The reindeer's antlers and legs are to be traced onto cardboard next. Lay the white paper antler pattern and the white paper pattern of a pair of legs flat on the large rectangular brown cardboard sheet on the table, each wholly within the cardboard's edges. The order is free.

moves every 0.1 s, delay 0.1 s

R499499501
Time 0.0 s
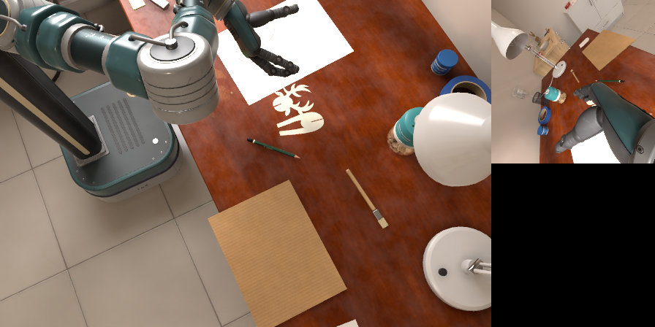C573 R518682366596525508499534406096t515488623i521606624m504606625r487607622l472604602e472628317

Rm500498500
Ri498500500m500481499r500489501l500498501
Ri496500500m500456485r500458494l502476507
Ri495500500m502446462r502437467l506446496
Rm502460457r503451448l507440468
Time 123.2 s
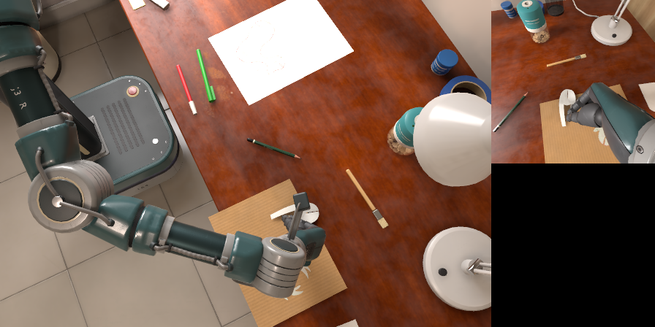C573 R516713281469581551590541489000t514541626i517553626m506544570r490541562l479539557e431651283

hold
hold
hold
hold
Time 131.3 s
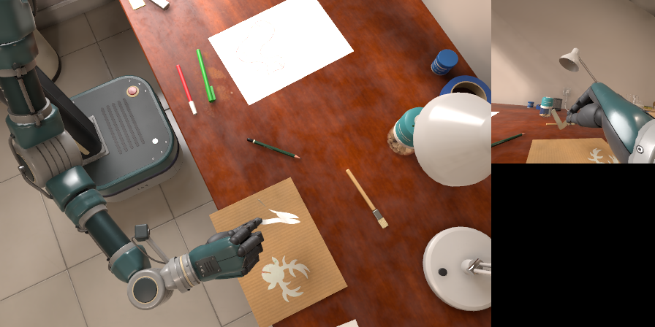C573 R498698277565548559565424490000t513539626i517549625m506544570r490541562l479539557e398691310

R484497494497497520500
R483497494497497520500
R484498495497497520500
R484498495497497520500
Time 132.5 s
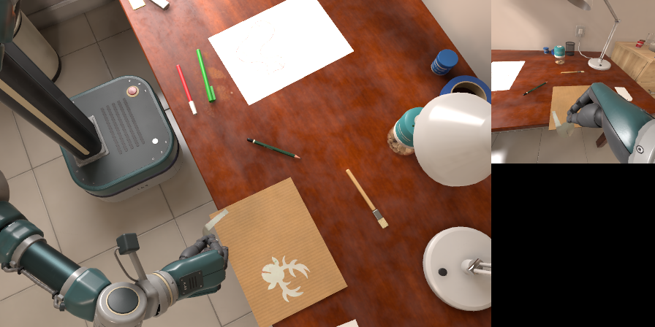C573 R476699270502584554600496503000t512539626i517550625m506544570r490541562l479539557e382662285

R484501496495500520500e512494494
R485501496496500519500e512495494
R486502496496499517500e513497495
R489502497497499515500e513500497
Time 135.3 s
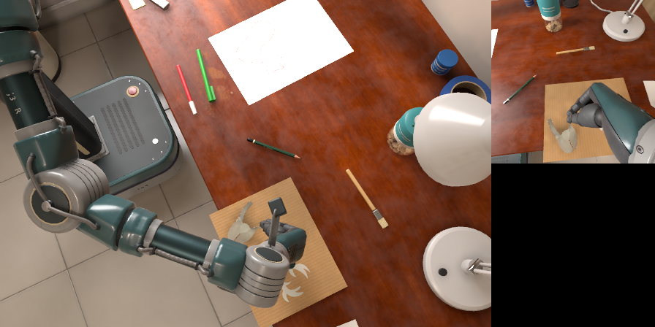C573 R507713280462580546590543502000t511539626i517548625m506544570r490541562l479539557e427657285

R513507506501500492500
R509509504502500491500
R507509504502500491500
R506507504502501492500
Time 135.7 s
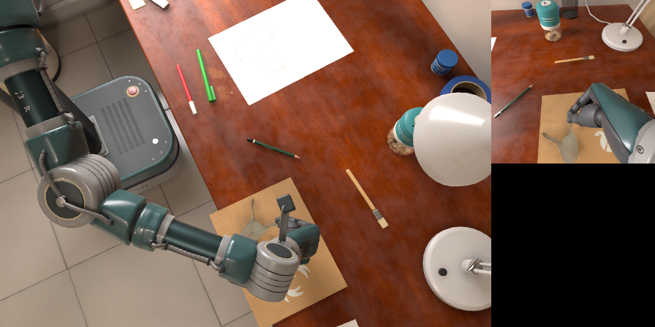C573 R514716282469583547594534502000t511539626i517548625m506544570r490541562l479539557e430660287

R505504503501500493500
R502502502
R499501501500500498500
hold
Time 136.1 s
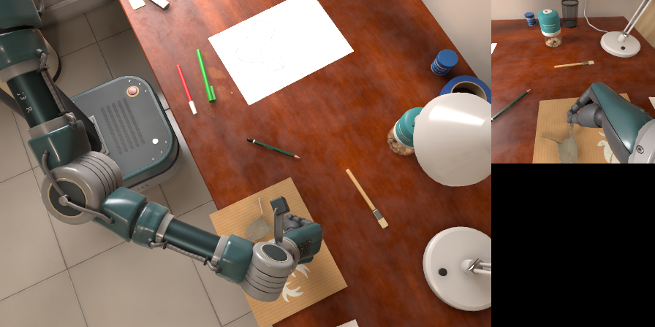C573 R517718283477584549597526502000t511539626i517548625m506544570r490541562l479539557e429663289

R498499501
hold
hold
hold
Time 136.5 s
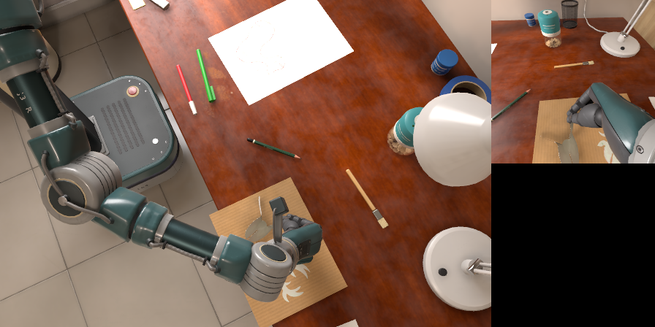C573 R517718283477584549597525502000t511539626i517548625m506544570r490541562l479539557e429663289

hold
hold
hold
hold
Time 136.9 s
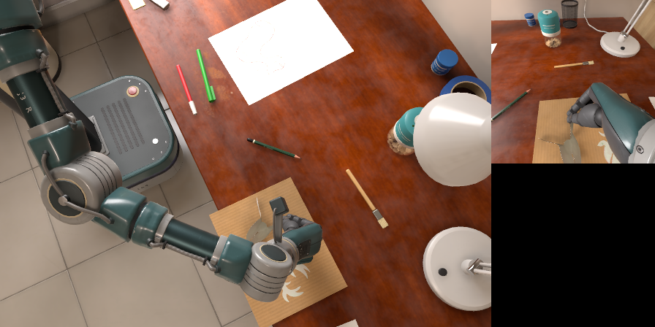C573 R517718283477584549597525502000t511539626i517548625m506544570r490541562l479539557e429663289

hold
hold
hold
hold
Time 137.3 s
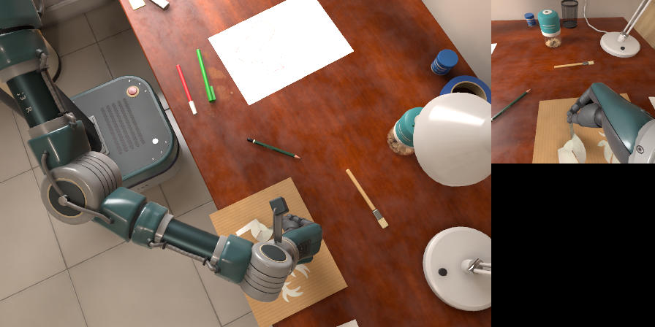C573 R517718283477584549597525502000t511539626i517548625m506544570r490541562l479539557e429663289

hold
hold
hold
hold
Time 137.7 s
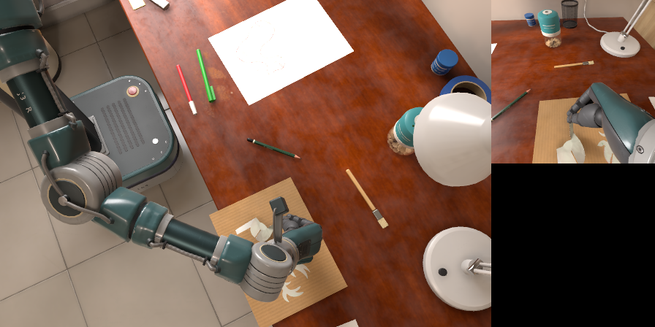C573 R517718283477584549597525502000t511539626i517548625m506544570r490541562l479539557e429663289

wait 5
R499501501t504510498i500498499
R499503502t504502499i499504501m500500501r500500502l500500501
R500504502t504492499i498513501m500500503l500500502
R500503502t504492498i498514501m500500504r500499503
Rt503490498i498517500r499500502l500500502
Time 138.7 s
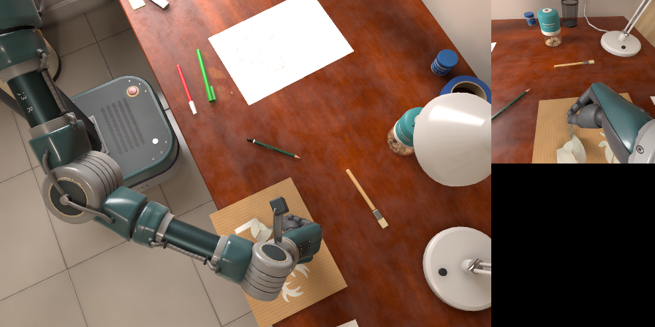C573 R517720283477584549597525502000t513538626i516552626m506543572r491541564l479539558e429663289

R500499501t500494499i499508500
R501496500t500497500i500503500r500500501
R502491499
R502483497i500499500
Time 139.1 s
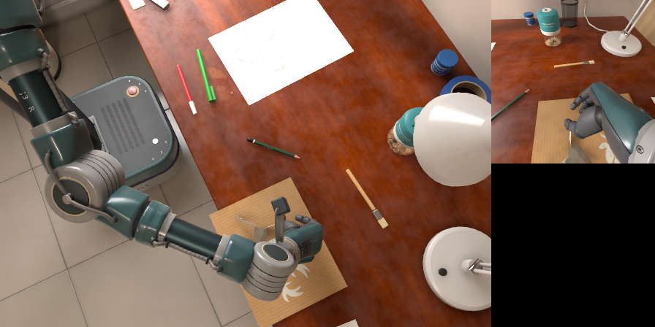C573 R518720283477584549597525502011t515529624i515566626m506544575r490541566l479539560e430663289

R503476495
R499473494
R494474494
R489474492500499497500
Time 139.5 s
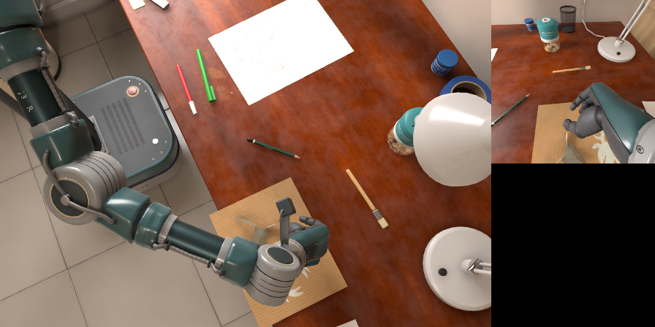C573 R519712281477584549597525502011t515529624i515565626m506544575r490540566l479539560e431660288

R486473491500498494500
R484481493499496489500
R483491495499494485500
R483499496499494483500
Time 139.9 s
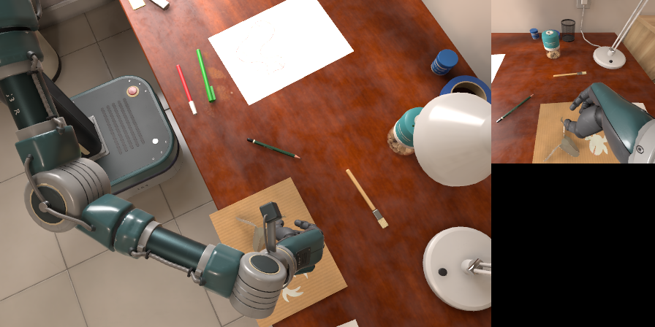C573 R515702277483586548598517505011t515529624i515565626m506544575r490540566l479539560e424660285

R483501496499494482500
R483501496498494482500
R483501496498493482500
R484501496499493482500
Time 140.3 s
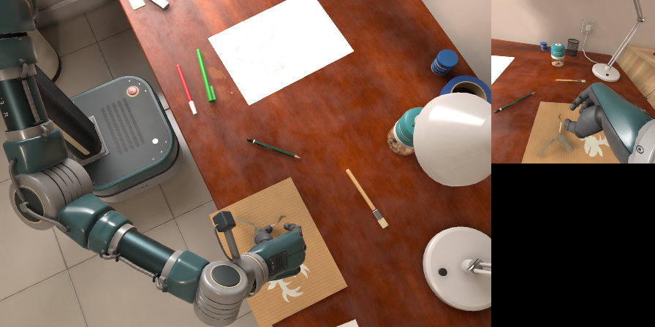C573 R509703275500589545599493513011t515529624i515565626m506544575r490540566l479539560e414668288

R484502496499494482500e487514509
R484502496499494482500
R484501496498494482500
R484502496498493482500
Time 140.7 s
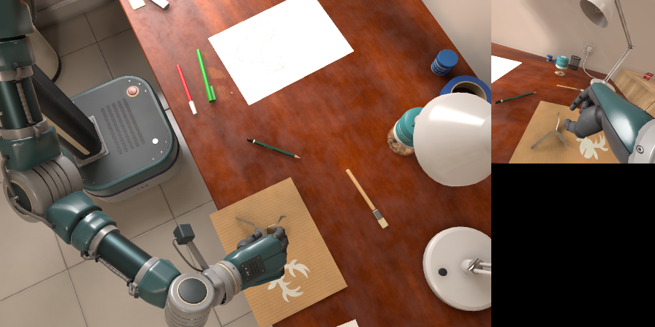C573 R503703273519588545593469522011t515529624i515565626m506544575r490540566l479539560e407674292

R484502496499493482500
R485502496499493482500
R485502496499494482500
R485501495498494482500
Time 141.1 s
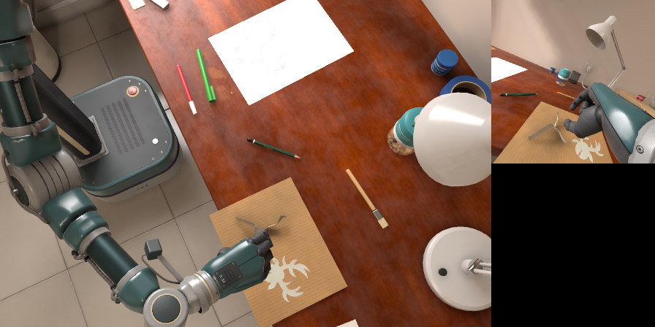C573 R498704271536582545580448531011t515529624i515565626m506544575r490540566l479539560e405679296

R485502496498494483500
R485502496498493483500
R486502496499494484500
R489501497499495487500
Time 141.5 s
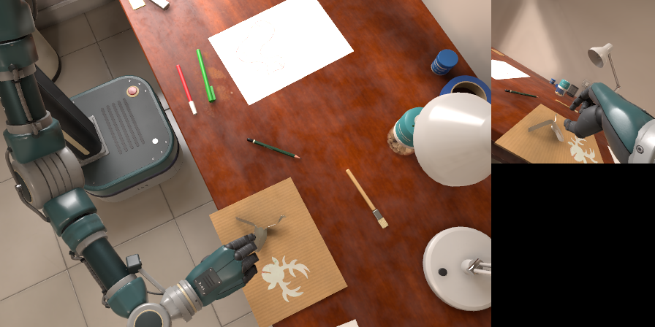C573 R492704269551572547562431538011t515529624i515565626m506544575r490540566l479539560e406681298

R493500499499496491500
R496500500499498495500
R498500501500499498500
R499500501
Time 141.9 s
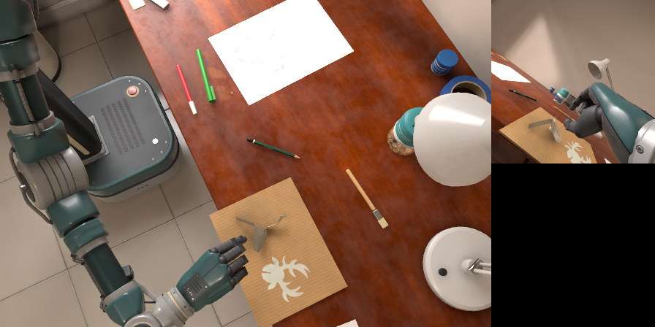C573 R490704268558565549549424542011t515529624i515565626m506544575r490540566l479539560e408681298

hold
hold
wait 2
R501500502
hold
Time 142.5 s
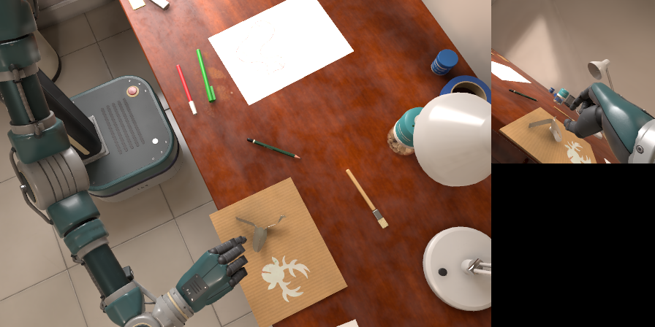C573 R489704268558564550549423542011t515529624i515565626m506544575r490540566l479539560e408681298

hold
hold
R500500503501503502500
R501501504502506503500
R501503507503511505500
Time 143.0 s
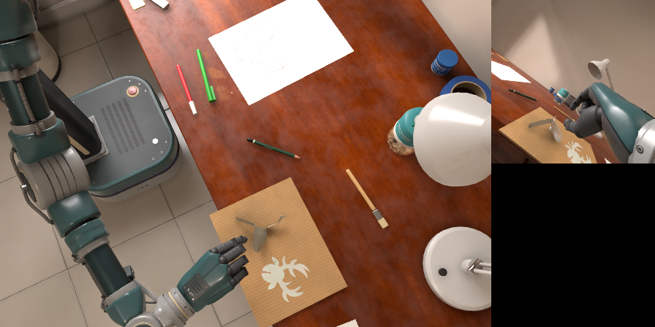C573 R490705268558565549550424541011t515529624i515565626m506544575r490540566l479539560e408681298

R502504508504514507500
R502505510505516508500
R503505510506516508500
R503505510506517508500
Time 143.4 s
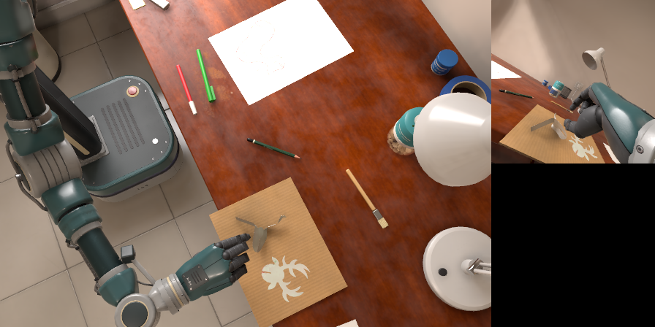C573 R491707270560568543563427527011t515529624i515565626m506544575r490540566l479539560e401688306

R503505510505517508500e480512521
R503505510505517508500
R503505510505517507500
R504505510506517507500
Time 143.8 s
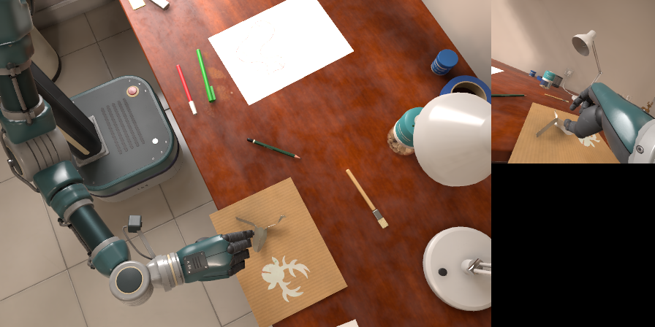C573 R492709274561572533576435503011t515529624i515565626m506544575r490540566l479539560e391694317

R504505510505517508500
R504505509505516508500
R504506508504514506500
R506509505503509504500
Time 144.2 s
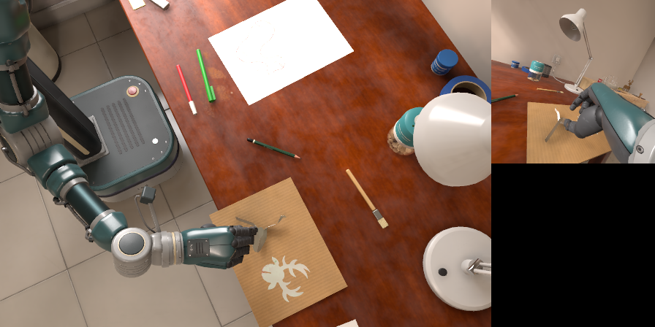C573 R494711277560576525580443483011t515529624i515565626m506544575r490540566l479539560e386696322

R509512502501505502500
R510513500501502501500
R509512499
R508510499
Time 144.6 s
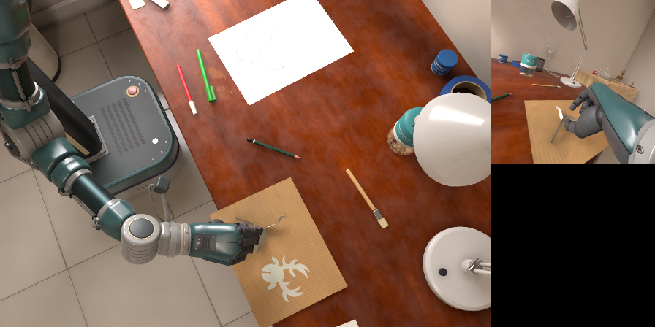C573 R497717277559578522580447474011t515529624i515565626m506544575r490540566l479539560e388697324

R507510499
R505506500
hold
R500499501
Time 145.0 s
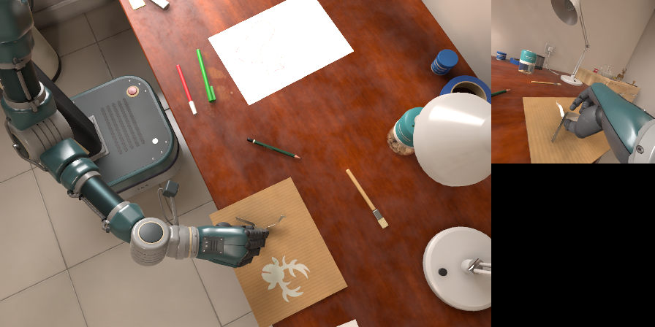C573 R500720277559578522580447474011t515529624i515565626m506544575r490540566l479539560e390698324

hold
hold
Rt500505500i501494500
hold
Rt500505500i501494500
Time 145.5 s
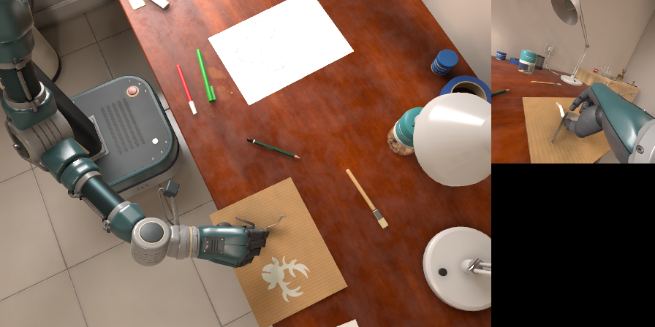C573 R500720277559578522580446474007t515531624i516562626m506544575r490540566l479539560e390698324

Rt500504500i500494500
Rt500504500i500494500
Rt500504500i501493499
Rt500505500i501495499
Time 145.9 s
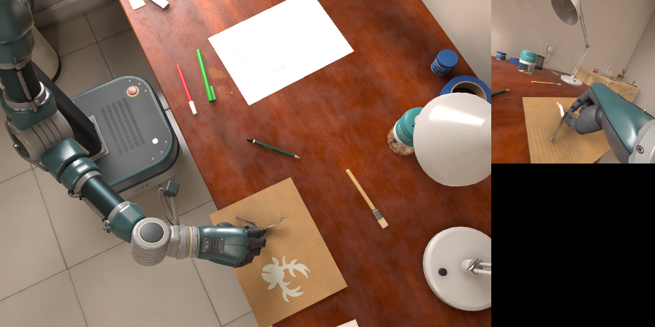C573 R500720277559578522580446474000t515536624i516555626m506544575r490540566l479539560e390698324

hold
Rt499505500i500496499
Rt500506500
Rt500507499
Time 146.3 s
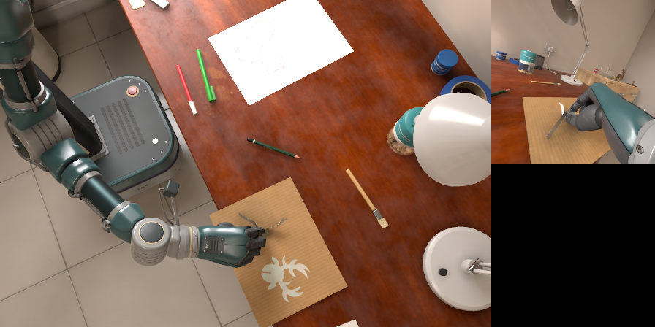C573 R500720277559578522580446474000t515539625i516553626m506544575r490540566l479539560e390698324

Rt500508499i501494498
Rt500506498i501494498m500500499r500500499l500500499
Rm500500497r500500498l500500498
Rt500507498i501492498r500500497
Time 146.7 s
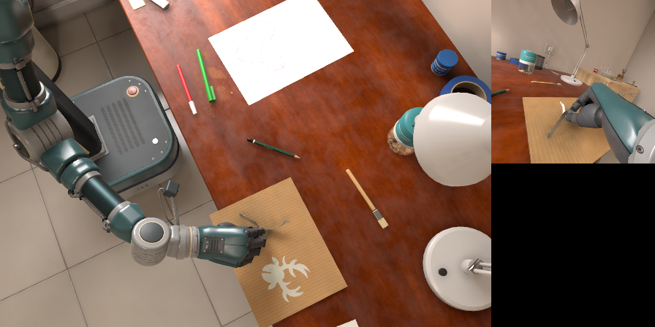C573 R500720277559578522580446474000t515541626i516554626m506544574r490540566l479539559e390698324

Ri501492498m500500497l500500498
hold
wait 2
Rr500501499
R500496501
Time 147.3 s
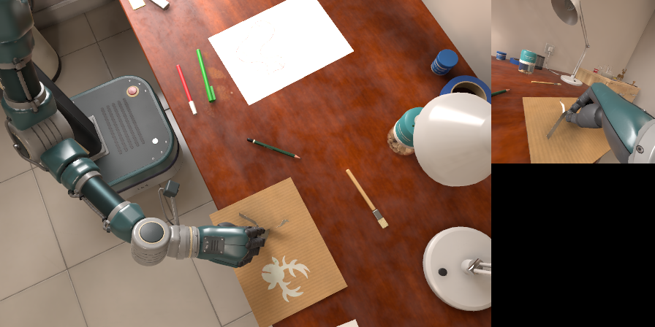C573 R500720277559578522580446474000t515540626i516553626m506544570r490540563l478539557e390698324

R500490501
R499487501500500498500
R497488503500501494500
R496492505501501490500
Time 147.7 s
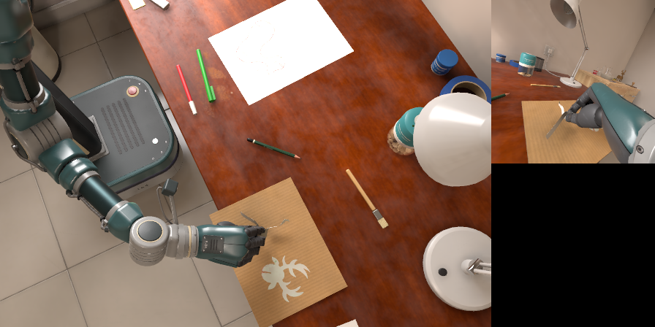C573 R500716277560577522579445474000t515540626i516553626m506544570r490541562l478539557e390697324

R495494507502501485500
R494496507503500482500
R493497507503501480500
R494497507503501480500
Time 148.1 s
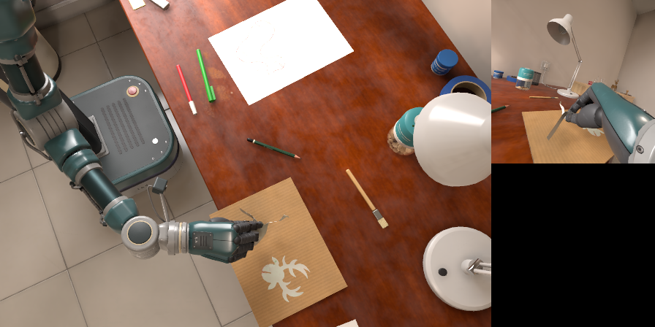C573 R498713279575562524566431471000t515540626i516553626m506544570r490541562l478539557e391701332

R494498508503501481500
R495498507502501484500
R496498505501501487500
R498498503501500492500
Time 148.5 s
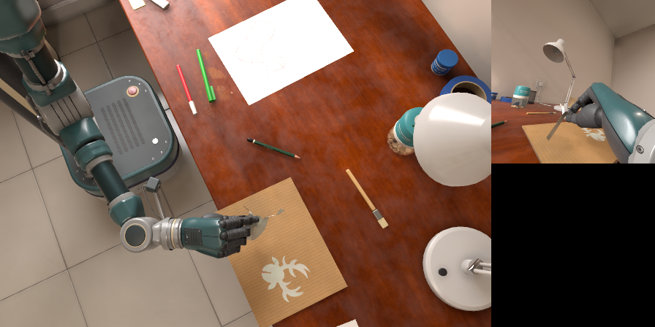C573 R496712282588541524547418468000t515539626i516552626m506544570r490541562l478539557e397703342

R499499502501500496500
hold
R499500501
hold
